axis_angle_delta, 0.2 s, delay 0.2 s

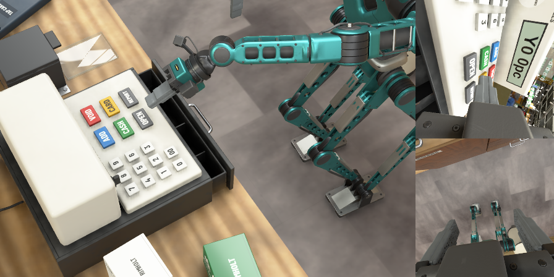R 498 -61 222, 0 0 -100, 0 -100 0, 94. L 786 121 175, 85 -7 -52, 52 -4 86, 0. Camera 1090 1063 1511, -24 -49 -84, -90 43 0

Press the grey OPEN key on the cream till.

right position: 0.0 0.0 0.0
left position: 1.7 0.3 -2.5; rotation: 0.79 -0.16 -0.59 0.2
